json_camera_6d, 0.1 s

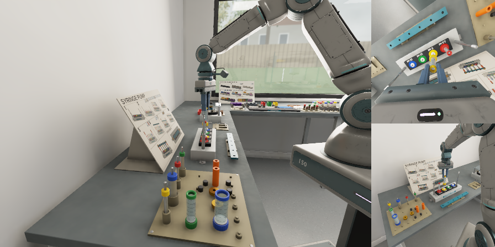R 88 -70 792, 2 97 26, -54 23 -81, 17. Camera 338, -1 -96 -26
{"arm": {"position": [0.088, -0.070, 0.792], "rotation": [0.842, 0.124, -0.525, -0.539, 0.226, -0.811], "gripper": 0.017}}

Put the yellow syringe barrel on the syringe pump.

{"arm": {"position": [0.089, -0.050, 0.797], "rotation": [0.846, 0.126, -0.517, -0.532, 0.231, -0.815], "gripper": 0.000}}
